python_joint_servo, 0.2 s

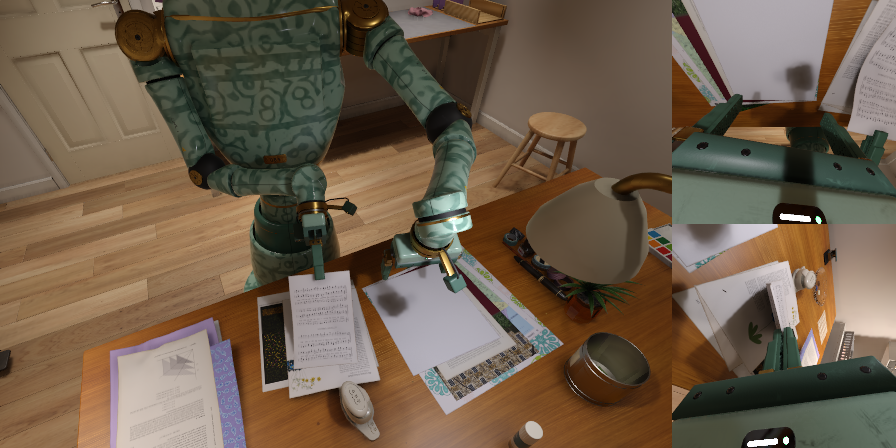R joints 27 -8 -62 87 -10 -90 0, 487 89 102, 83 2 -55, 55 1 83, 2. L joints 65 32 -54 68 119 -139 -99, 526 280 134, -27 0 -96, 1 -100 0, 110. Torso joints 323. Base. Camera 956 93 695, -72 6 -69, 10 99 -3
right.servo_j([0.472, -0.147, -1.073, 1.512, -0.169, -1.572, 0.003])
right.gripper.move(0.002)
left.servo_j([1.138, 0.552, -0.943, 1.181, 2.070, -2.419, -1.723])
left.gripper.move(0.110)
torso.move(0.323)
base.move(0.000, 0.000, 0.000)

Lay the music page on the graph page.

right.servo_j([0.517, -0.171, -1.029, 1.604, -0.059, -1.707, -0.047])
right.gripper.move(0.000)
left.servo_j([1.138, 0.553, -0.943, 1.183, 2.071, -2.419, -1.721])
